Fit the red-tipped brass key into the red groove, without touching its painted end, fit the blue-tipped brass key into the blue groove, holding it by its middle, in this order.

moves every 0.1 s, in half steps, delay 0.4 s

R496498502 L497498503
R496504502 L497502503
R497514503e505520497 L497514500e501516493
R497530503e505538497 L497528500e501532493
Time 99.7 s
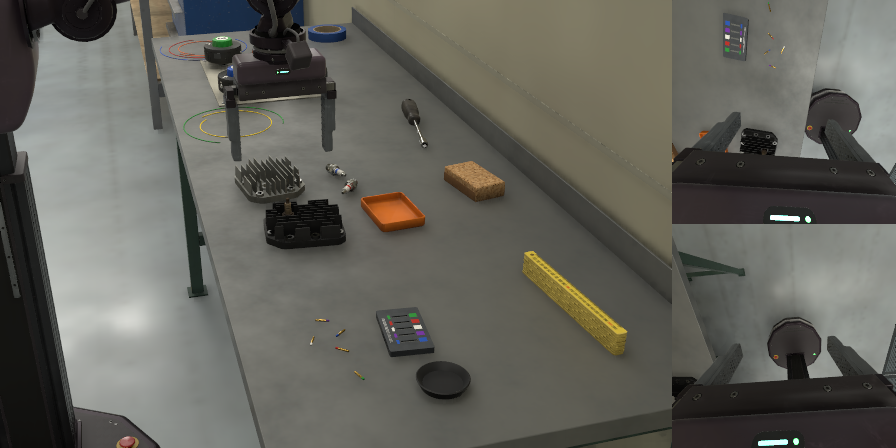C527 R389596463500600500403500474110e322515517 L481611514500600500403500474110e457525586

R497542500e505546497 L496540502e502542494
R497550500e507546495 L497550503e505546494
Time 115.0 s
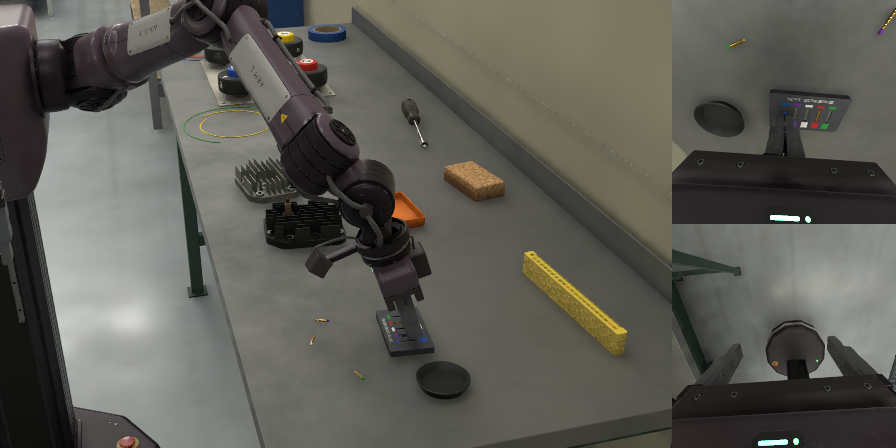C527 R389624463500600500403500474110e322542517 L524665489529596505485500599001e460571544

L496504502500500500510
L496500502500500500507
hold
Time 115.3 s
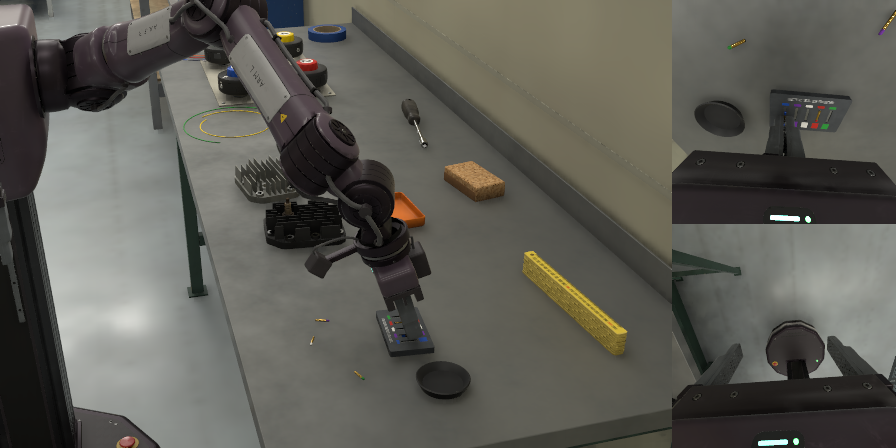C527 R389624463500600500403500474110e322542517 L524666489529595505484500599001e460571544

hold
hold
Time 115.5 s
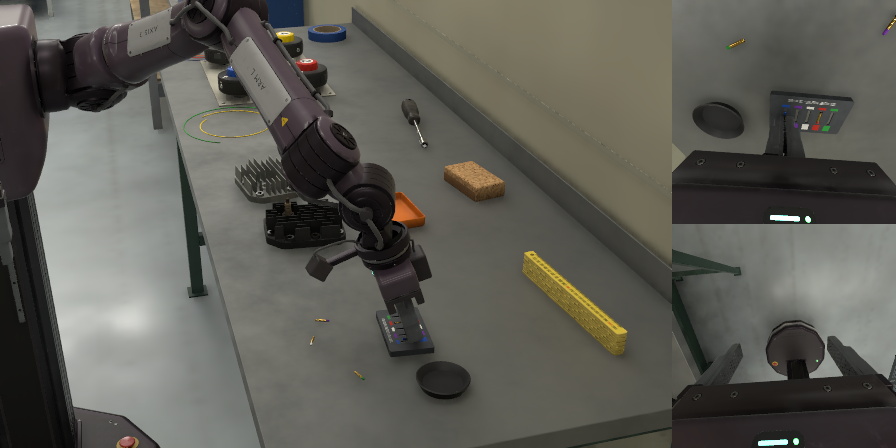C527 R389624463500600500403500474110e322542517 L524667489529595505484500599001e460572544

hold
hold
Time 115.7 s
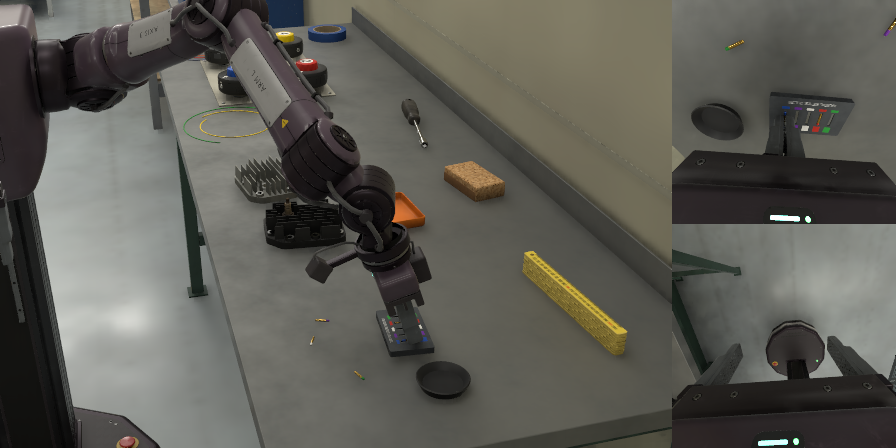C527 R389624463500600500403500474110e322542517 L524667489529596505484500599001e460572544

hold
L497490503
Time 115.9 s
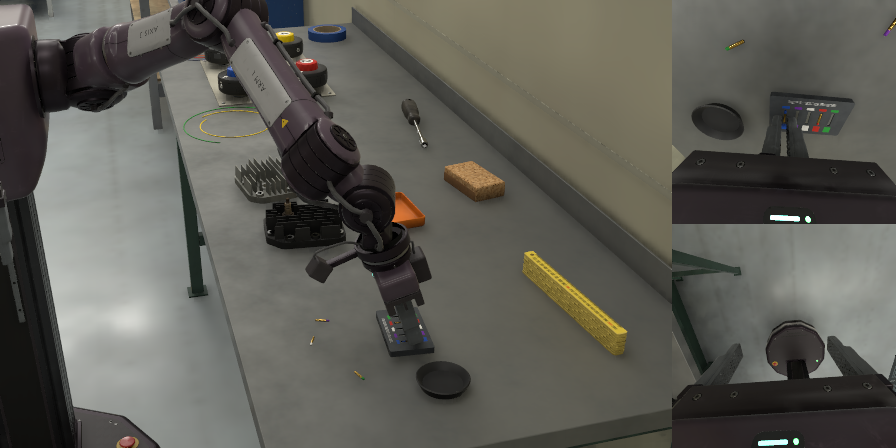C527 R389624463500600500403500474110e322542517 L524667489529596505484500599007e460572544

L497478503500500500540
L496456502500500500540
L496434502500500500540
L496416502500500500540e489480501
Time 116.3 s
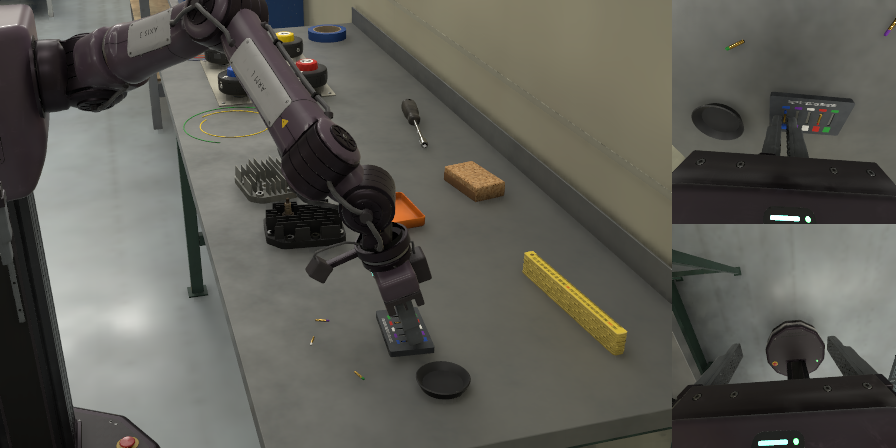C527 R389624463500600500403500474110e322542517 L524666489529596505484500599007e460572544

L497412503500500500540e490484500
L497426503500500500540
